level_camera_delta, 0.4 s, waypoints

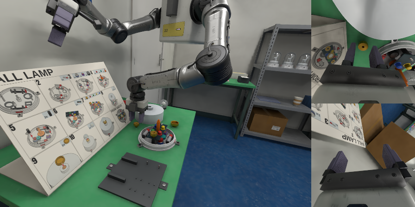R -307 -23 507, -2 76 -65, 63 -50 -60, 94. L -71 333 644, 0 100 0, 94 0 -34, 38. Base. Camera 380, 2 36 93, 100 -7 0

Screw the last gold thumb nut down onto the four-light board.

R500500500 L500518500500500500483 B500500500
